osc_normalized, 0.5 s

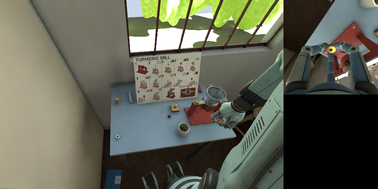R 187 -294 104, 8 -2 -100, 100 -2 8, 18, tips 0 -16 146, 15 9 146, -16 9 146. Base. Camera 49 183 676, 60 -22 -77, -35 -94 0

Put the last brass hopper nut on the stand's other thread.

[0.070, -0.084, 0.708, 0.012, 0.005, 0.103, 0.95, 0.000, 0.000, 0.000, 0.000, 0.000, 0.000, 0.000, 0.000, 0.000, 0.000, 0.000, 0.000]
